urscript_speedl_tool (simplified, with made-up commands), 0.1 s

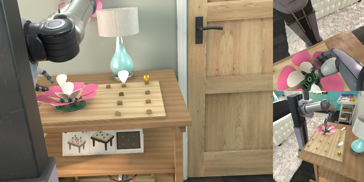R -364 317 982, 80 59 -14, -56 63 -54, 17, tips 13 24 105, 18 55 105, 3 54 105, -11 55 102. Base. Camera 1237, -2 35 94, 100 7 0

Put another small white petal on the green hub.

speedl(in_tool([-0.051, -0.039, -0.028, -0.33, 0.40, 0.45]), a=5)
rq_move(200)
set_thumb([0.000, 0.000, 0.000])
set_index([0.000, 0.000, 0.000])
set_middle([0.000, 0.000, 0.000])
set_ring([0.000, 0.000, 0.000])
set_base([0.000, 0.000, 0.00])
